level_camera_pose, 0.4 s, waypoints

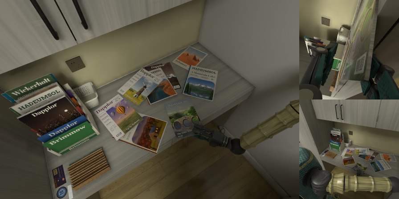R 205 898 371, -90 0 43, 0 100 0, 52. Base. Camera 909, -6 83 56, 100 7 0
R551725343410500543500600500052 B500500500

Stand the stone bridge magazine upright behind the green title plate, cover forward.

R561725347400501509501600501052
